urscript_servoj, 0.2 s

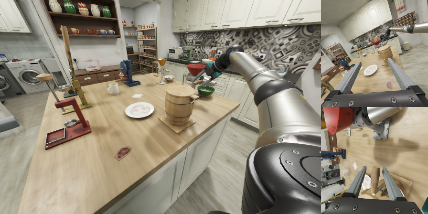R joints 74 79 -46 51 -89 75 57, 445 -624 1122, 65 0 -76, -76 0 -65, 48. L joints 34 31 7 127 -78 76 -34, 363 68 1252, 28 -96 -7, -92 -25 -31, 80. Torso joints 274. Camera 81 -55 1346, 67 -52 -53, -61 -79 0
servoj([1.2914, 1.3830, -0.8000, 0.8859, -1.5601, 1.3091, 1.0024]) # right
rq_move(102) # right
servoj([0.6016, 0.5449, 0.1218, 2.2112, -1.3638, 1.3188, -0.5894]) # left
rq_move(0) # left
set_torso([0.274])

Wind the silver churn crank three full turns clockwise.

servoj([1.2920, 1.3865, -0.7991, 0.8898, -1.5594, 1.3116, 1.0037]) # right
servoj([0.6012, 0.5450, 0.1224, 2.2120, -1.3637, 1.3189, -0.5890]) # left
